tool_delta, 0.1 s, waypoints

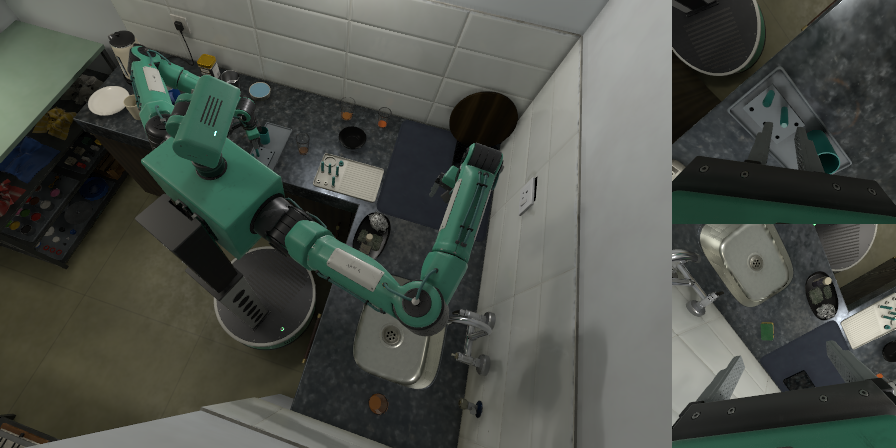R 365 860 472, 0 100 0, -79 0 62, 110. L -320 1270 993, 1 100 0, -41 1 91, 30. Base. Camera 2223, 3 91 42, 100 -4 0

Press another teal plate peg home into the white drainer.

R500500500500500500500 L500500500500500500500 B500499499
